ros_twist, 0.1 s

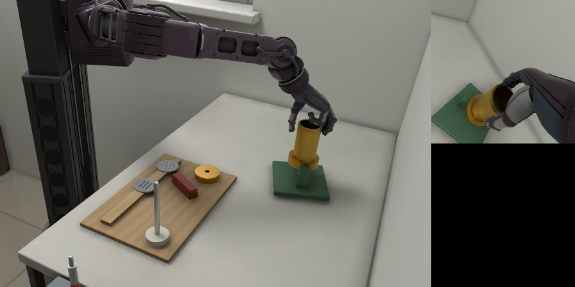R 582 -376 153, 0 0 -100, 100 -2 0, 62, tips 13 2 105, 20 76 105, 6 77 105, -8 34 55, -18 33 50. Base. Camera 335 -1200 569, 4 87 -49, 100 -1 6

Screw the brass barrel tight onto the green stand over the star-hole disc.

twist: {linear: {x: 0.000, y: -0.001, z: -0.013}, angular: {x: 0.00, y: 0.00, z: -0.03}}
gripper: {position: 0.053}
thumb: {thumb_x: 0.000, thumb_y: 0.000, thumb_z: 0.000}
index: {index_x: 0.000, index_y: 0.000, index_z: 0.000}
middle: {middle_x: 0.000, middle_y: 0.000, middle_z: 0.000}
ring: {ring_x: 0.000, ring_y: 0.000, ring_z: 0.000}
little: {little_x: 0.000, little_y: 0.000, little_z: 0.000}
cmd_vel: {linear: {x: 0.000, y: 0.000}, angular: {z: 0.00}}
